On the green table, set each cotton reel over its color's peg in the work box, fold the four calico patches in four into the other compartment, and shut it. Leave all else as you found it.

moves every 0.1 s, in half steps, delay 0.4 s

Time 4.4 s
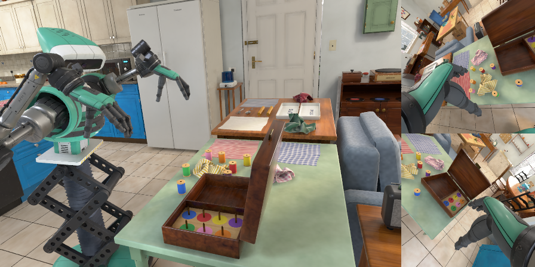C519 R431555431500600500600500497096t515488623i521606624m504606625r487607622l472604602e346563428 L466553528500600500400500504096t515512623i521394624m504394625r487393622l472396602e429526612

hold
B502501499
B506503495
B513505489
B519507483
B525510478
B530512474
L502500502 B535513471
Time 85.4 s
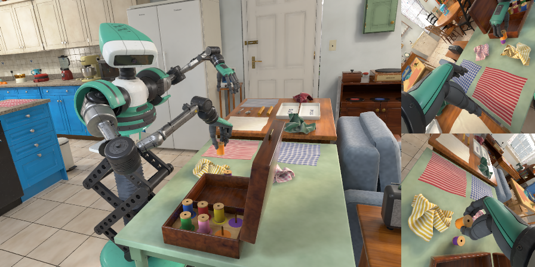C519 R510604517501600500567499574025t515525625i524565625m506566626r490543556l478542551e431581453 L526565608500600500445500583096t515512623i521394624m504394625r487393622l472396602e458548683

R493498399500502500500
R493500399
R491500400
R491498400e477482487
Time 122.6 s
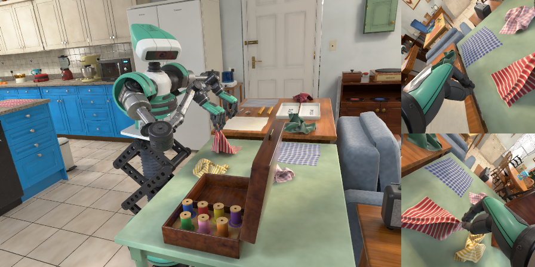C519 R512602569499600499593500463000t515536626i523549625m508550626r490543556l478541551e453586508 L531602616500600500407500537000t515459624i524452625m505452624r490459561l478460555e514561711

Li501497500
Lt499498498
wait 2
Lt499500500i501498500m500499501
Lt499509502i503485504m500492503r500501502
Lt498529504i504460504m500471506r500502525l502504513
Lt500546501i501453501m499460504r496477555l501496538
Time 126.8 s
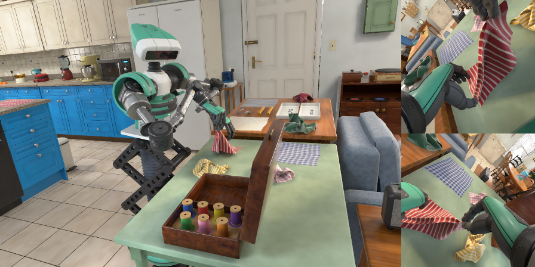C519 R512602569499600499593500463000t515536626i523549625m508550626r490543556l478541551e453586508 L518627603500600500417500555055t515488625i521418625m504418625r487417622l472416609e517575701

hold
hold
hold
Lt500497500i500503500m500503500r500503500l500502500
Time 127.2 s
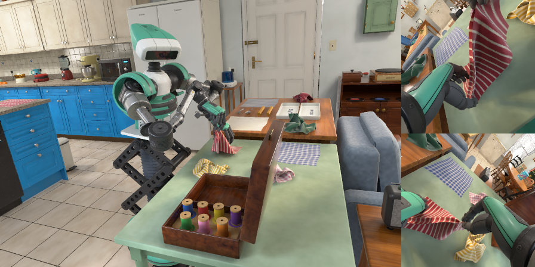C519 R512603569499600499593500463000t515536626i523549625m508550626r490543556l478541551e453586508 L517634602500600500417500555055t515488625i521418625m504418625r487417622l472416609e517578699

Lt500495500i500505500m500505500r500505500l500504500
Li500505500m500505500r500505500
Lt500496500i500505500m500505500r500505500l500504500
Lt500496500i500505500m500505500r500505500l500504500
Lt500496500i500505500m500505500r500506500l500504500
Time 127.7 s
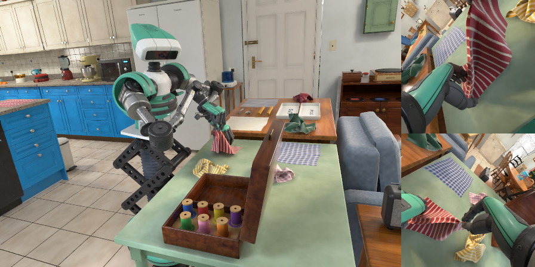C519 R512602569499600499593500463000t515536626i523549625m508550626r490543556l478541551e453586508 L517635602500600500417500555052t515487625i521420625m504420626r487419622l472417610e516579699

Lt500496500i500505500m500505500r500506500l500504500
Lt500496500i500505500m500505500r500506500l500504500
Lt500495500i500505500m500506500r500506500l500504500
Lt500495500i500506500m500506500r500506500l500505500
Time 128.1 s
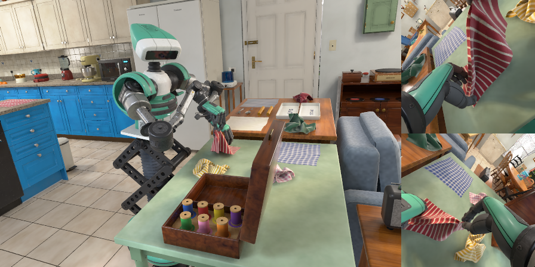C519 R512602569499600499593500463000t515536626i523549625m508550626r490543556l478541551e453586508 L517635602500600500417500555040t515482625i521427625m504427625r487425622l472423609e516579699

Lt500495500i500506500m500506500r500506500l500505500
Lt500495500i500506500m500506500r500506500l500505500
Lt500495500i500506500m500506500r500506500l500506500
Lt499495500i500506500m500506500r500506500l500506500
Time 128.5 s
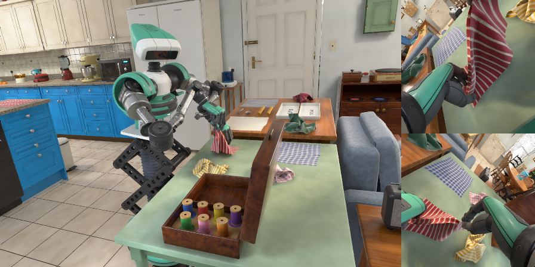C519 R512602569499600499593500463000t515536626i523549625m508550626r490543556l478541551e453586508 L517635602500600500417500555028t515476625i521433626m504434626r487433622l472428609e516579699

Lt499494500i500506500m500506500r500506500l500506500
Lt500494500i500506500m500506500r500506500l500506500
Lt500494500i500506500m500506500r500506500l501506500
Lt500494500i500507499m500506500r500506499l501506500
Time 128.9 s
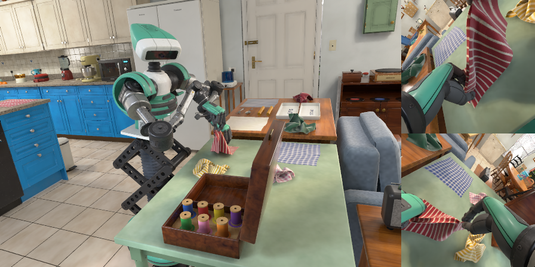C519 R512602569499600499593500463000t515536626i523549625m508550626r490543556l478541551e453586508 L517635602500600500417500555015t516470625i521441626m504441626r487441622l472435610e516579699

Lt500494499i500507498m500506499r500505499l500506500
Lt500493499l500506500
Ll500505499
Lt501492498
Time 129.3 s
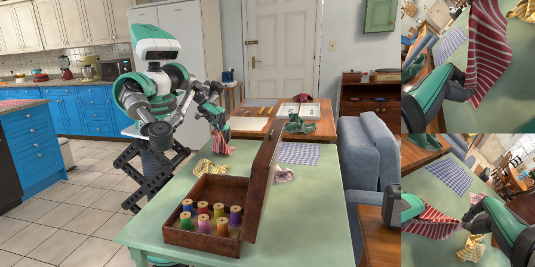C519 R512602569499600499593500463000t515536626i523549625m508550626r490543556l478541551e453586508 L517635602500600500417500555001t515464625i521447626m504449626r487449622l472443610e516579699

Lt501488496i499507497m501504498
Lt501485495i499509497m501505498
Lt501486495
hold
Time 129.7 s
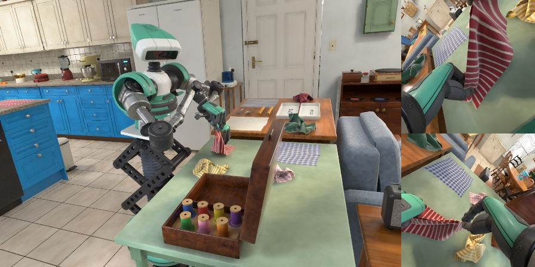C519 R512602569499600499593500463000t515536626i523549625m508550626r490543556l478541551e453586508 L517635602500600500417500555000t515462625i521449626m503451626r487453621l472450609e516579699

hold
hold
hold
hold
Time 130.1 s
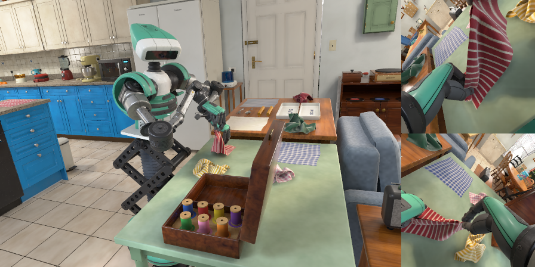C519 R512602569499600499593500463000t515536626i523549625m508550626r490543556l478541551e453586508 L517635602500600500417500555000t515462625i522449626m504452626r487453621l472451609e516579699

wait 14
R500498500500498500500 L503490503500502500500
R500498500500496500500 L506480507
R502498500500494500500 L511470512500502500500
R502500500500492500500 L515464513500504500500
R503498497500492500500 L517458515500504500500
R502498498500490500500 L515460515500504500500
R502498500500490500500 L515458513500504500500
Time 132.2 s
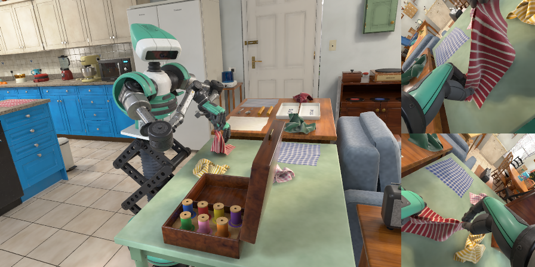C519 R512602569499600499594500465000t515536626i523549625m508550626r490543556l478541551e453586508 L517633603500600500417500556000t515462625i522449626m504452626r487453621l472451609e516578700

R502498500500492500500 L517458511500504500500
R504498499502492500500 L517458511500504500500
R504498499500492500500 L516460509500504500500e499470515
R502500498500492498500 L518458506500504500500
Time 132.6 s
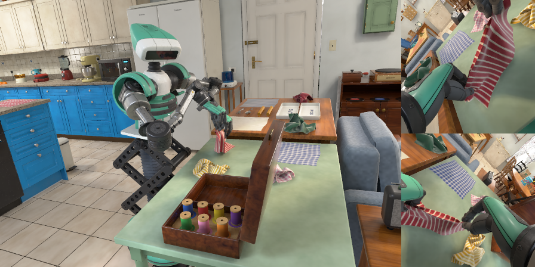C519 R513602569499600499596501471000t515536626i523549625m508550626r490543556l478541551e451585507 L521624606500600500419500558000t515462625i522449626m504452626r487453621l472451609e515573705

R502498498500492498500 L517458505500504500500
R502498498500492500500 L517458505
R502498500500490500500 L517458505500504500500
R504498499500492500500 L517462505
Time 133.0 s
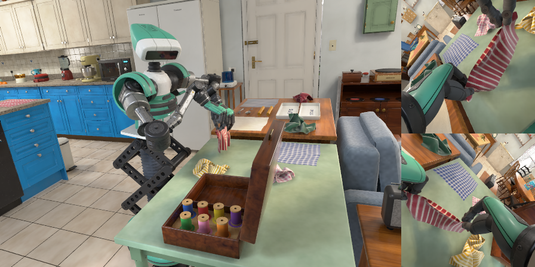C519 R513602569499600499597500477000t515536626i523549625m508550626r490543556l478541551e450585506 L524616608500600500420500561000t515462625i522449626m504452626r487453621l472451609e515567709

R504498499500492500500 L515466503500502500500
L511474504500502500500
R500500500500496500500 L509480502
hold
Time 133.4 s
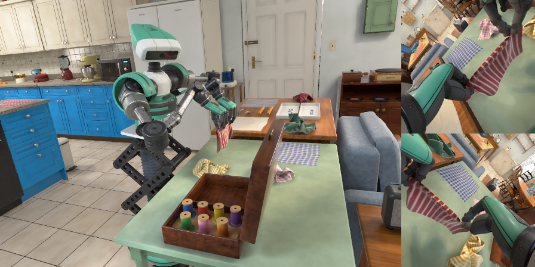C519 R514602569500600499599500483000t515536626i523549625m508550626r490543556l478541551e449584505 L528607609500600500422500563000t515462625i522449626m504452626r487453621l472451609e514563711

L500496500
hold
hold
hold
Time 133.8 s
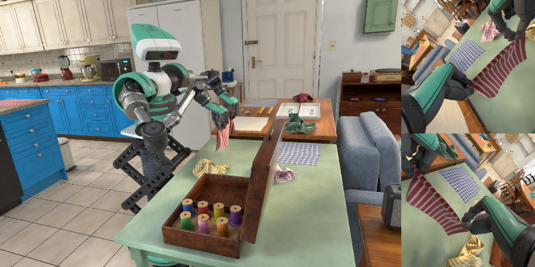C519 R514602569500600499599500487000t515536626i523549625m508550626r490543556l478541551e448584504 L530602610500600500423500564000t515462625i522449626m504452626r487453621l472451609e514561711

hold
hold
hold
hold
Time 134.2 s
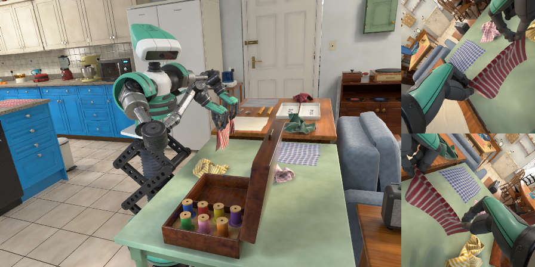C519 R514602569500600499599500487000t515536626i523549625m508550626r490543556l478541551e448584504 L530602610500600500423500564000t515462625i522449626m504452626r487453621l472451609e514560711

hold
R509500496 L509500496
R521500492 L521500493
R532500487 L532500489
R537502484 L538500486
R541502483 L541500483
R541502483 L541500483
R541502483 L542500485
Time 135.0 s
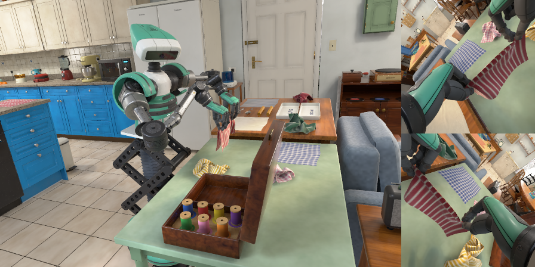C519 R516602568500600499599500487000t515536626i523549625m508550626r490543556l478541551e448584504 L532602609500600500423500564000t515462625i522449626m504452626r487453621l472451609e514561711

R541502483 L542500485e511496485
R541500483 L542500485
R539500483 L542500485
R539502483 L542502485
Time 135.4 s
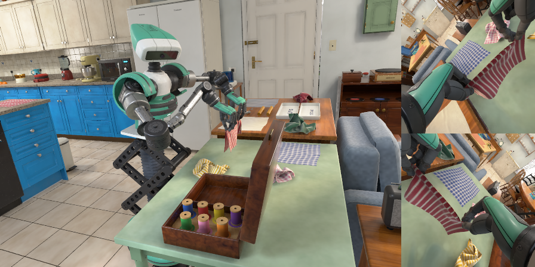C519 R525602565500600499599500487000t515536626i523549625m508550626r490543556l478541551e450584505 L541602606500600500423500564000t515462625i522449626m504452626r487453621l472451609e517562707

R541502483500500500500 L541502483
R541502483e515490505 L542500485
R541502483 L542500485
R539504483 L542502485
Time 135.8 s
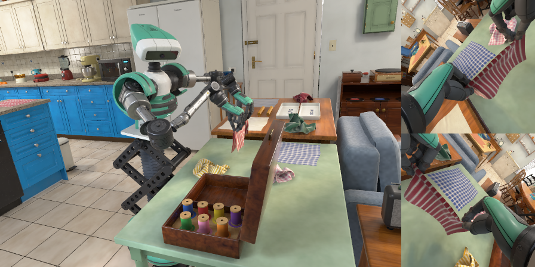C519 R534603561500600499599500487000t515536626i523549625m508550626r490543556l478541551e453583507 L550602602500600500423500564000t515462625i522449626m504452626r487453621l472451609e520561703

R536508486500500498500 L538508486498500498500
R517518494499500494500 L517518492497500497500
R496530501498500492500 L495530503496500493500
R479536507496500493500 L477534509498500490500
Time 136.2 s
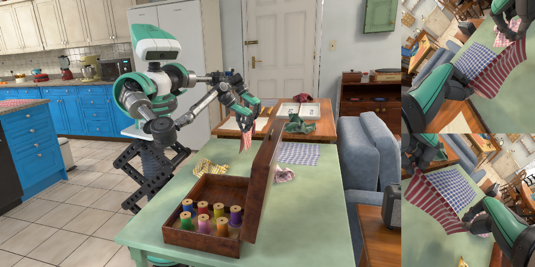C519 R543603557499600499599501487000t515536626i523549625m508550626r490543556l478541551e457582508 L559603599500600500423500564000t515462625i522449626m504452626r487453621l472451609e522562698

R471536510496500493500 L472534512496500493500
R470534512496500493500i498490496 L472534512496500493500
R472534512496500493500 L472536512496500493500
R472534512496500493500 L472534512498500492500e488506519
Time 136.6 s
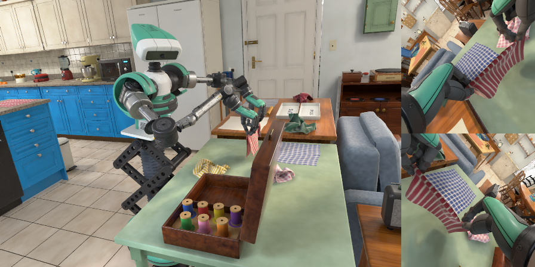C519 R547607556502600499599498487000t515536626i523549625m508550626r490543556l478541551e457583509 L563607597502600499423502564000t515462625i522449626m504452626r487453621l472451609e522564697

R471534510498500492500m497489494 L470534512499500494500
R470532511498500492500 L470532512497500495500
R468532511497500495500 L468532513496500493500
R466530513497500495500 L468530513498500492500
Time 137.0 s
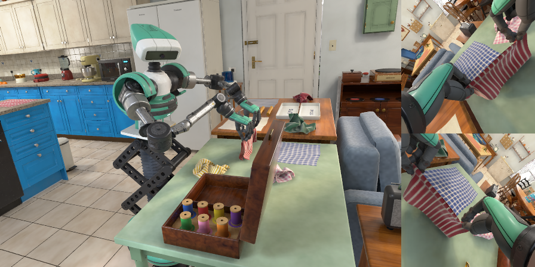C519 R541615558508600496599492487000t515536626i524548625m508550626r490543556l478541551e451587508 L557614600508600497423508564000t515462625i522449626m504452626r487453621l472451609e519567702

R466530513496500493500 L466528513498500492500
R466528513496500493500e474508495 L466528513497500495500
R466528513496500493500 L466528513497500495500
R466528513497500495500 L466528515498500492500
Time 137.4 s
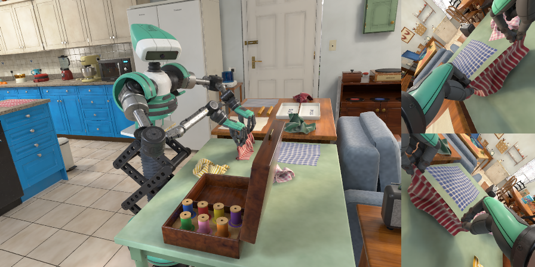C519 R535622560513599495598487487000t515536626i525548625m508550626r490543556l478541551e445591506 L551621602513599495424513563000t515462625i522449626m504452626r487453621l472451609e516569706

R466528513499500494500 L466528513498500492500
R470526512499500494500 L468526513497500495500
R472524512497500495500 L472524512497500495500
R477518509497500495500 L477518509
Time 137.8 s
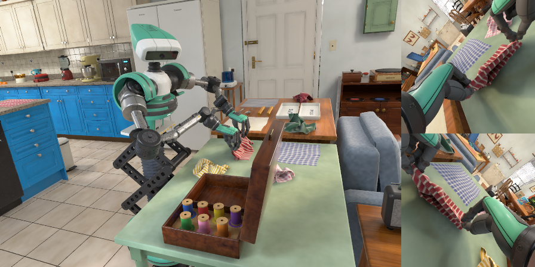C519 R528628563518598492597481488000t515536626i525548625m508550626r490543556l478541551e439593506 L544627605518598493425518563000t515462625i522449626m504452626r487453621l472451609e513572709

R483512506 L485512507500500498500
R492506502 L493506504500500498500
R498502500
hold
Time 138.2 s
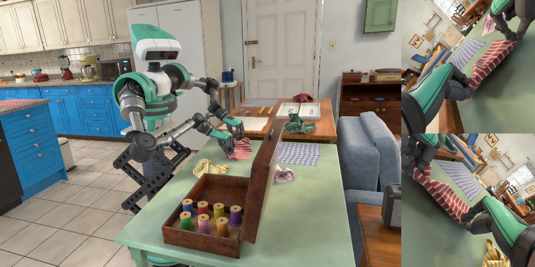C519 R522633566522597491597477488000t515536626i525547625m508550626r490543556l478541551e434596506 L538632607523597491426523563000t515462625i522449626m504452626r487453621l472451609e509575712

hold
hold
hold
hold
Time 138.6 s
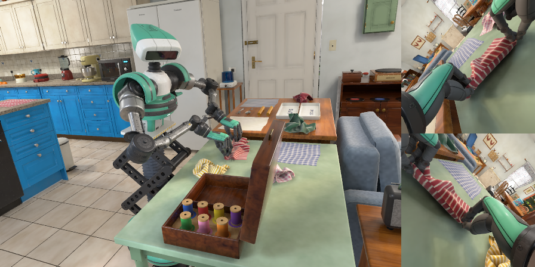C519 R519635567524597490596475488000t515536626i525547625m508550626r490543556l478541551e432596506 L536634608524597490426525562000t515462625i522449626m504452626r487453621l472451609e508576713

R494500501500500502500 L494500501500500502500
R489500504501500504500 L487500505503500503500
R481500506503500505500 L479498508504500507500
R475498507504500507500 L475498509504500509500
R473498508504500509500 L475498509504500509500
R473498510504500509500 L473498510504500509500
R473498510504500509500e501494496 L473498510504500509500e501488504
